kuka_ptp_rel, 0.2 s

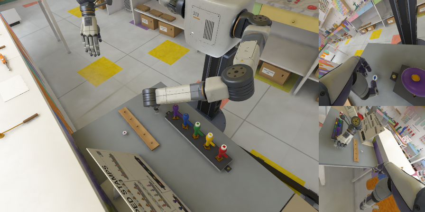R joints -39 117 42 97 129 -55 -32, 540 -319 1112, 0 0 -100, 65 76 0, 96, tips 15 -12 123, 21 106 124, 4 106 125, -13 107 122, -28 104 102. L joints 89 22 -110 79 133 -65 -91, 494 28 882, 0 0 -100, 66 75 0, 16, tips 17 -25 107, 17 -69 108, 6 -43 74, -10 -40 66, -21 -39 60. Torso joints 695. Base. Camera 885 500 1638, -42 -48 -77, -71 70 -5

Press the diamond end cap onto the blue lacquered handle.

R: PTP_REL {A1 -0.03, A2 -0.02, A3 0.01, A4 -0.04, A5 0.02, A6 -0.01, A7 -0.06}
L: PTP_REL {A1 -0.68, A2 -0.30, A3 -0.01, A4 -0.54, A5 -0.31, A6 0.23, A7 -0.29}
L: GRIP(16.7)
